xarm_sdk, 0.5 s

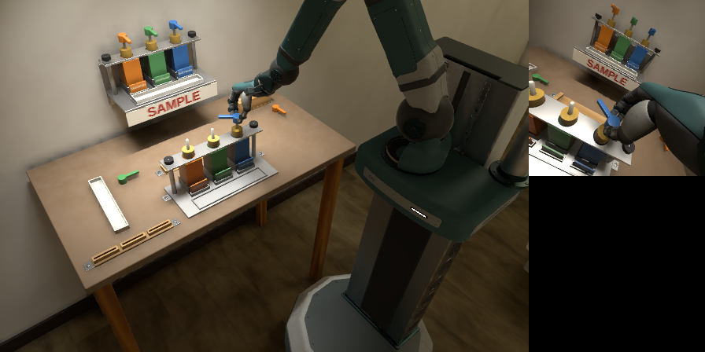R 215 -487 1033, 27 -9 -96, -7 -100 7, 19, tips 15 28 124, 21 62 125, 4 62 125. Base. Camera 778 362 1720, -46 -58 -67, -79 61 2
arm.set_servo_cartesian([214.6, -486.6, 1032.7, 175.6, -15.8, -2.6])
arm.set_gripper_position(169)
arm.move_thumb(15.5, 28.0, 124.1)
arm.move_index(21.0, 62.4, 124.9)
arm.move_middle(4.2, 61.8, 125.3)
base.move(0.0, 0.0, 0.0)

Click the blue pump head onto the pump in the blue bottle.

arm.set_servo_cartesian([214.9, -487.6, 1038.8, 175.6, -15.8, -2.6])
arm.set_gripper_position(331)
arm.move_thumb(15.4, 16.8, 124.3)
arm.move_index(21.1, 73.8, 125.0)
arm.move_middle(4.1, 75.3, 125.5)
base.move(0.1, 0.0, 0.0)
